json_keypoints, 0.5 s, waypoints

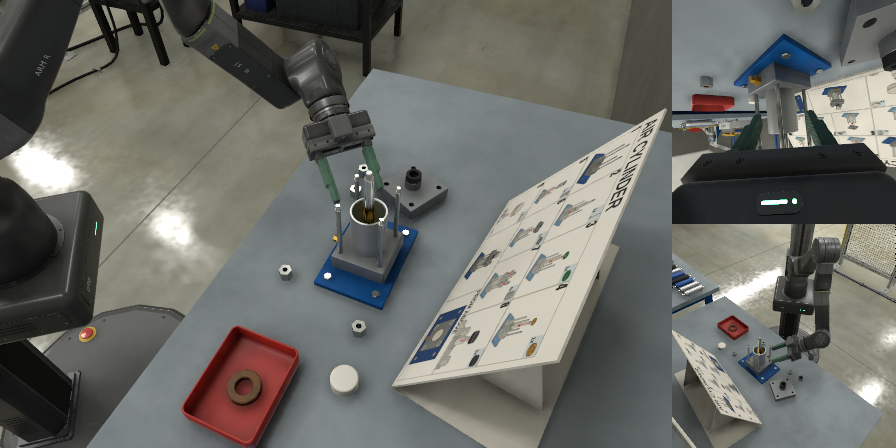R 638 -74 102, 10 -86 -50, 99 10 2, 63. Base. Camera 501 -616 660, 12 64 -76, 97 -23 -4
{"arm": {"points": [626.3, 28.9, 161.7, 596.6, -78.5, 100.7, 679.6, -70.0, 102.4]}, "base": [0.0, 0.0, 0.000]}

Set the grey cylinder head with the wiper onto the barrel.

{"arm": {"points": [686.4, 17.6, 194.5, 658.9, -43.0, 88.8, 727.4, -49.4, 97.4]}, "base": [0.0, -0.1, -0.001]}
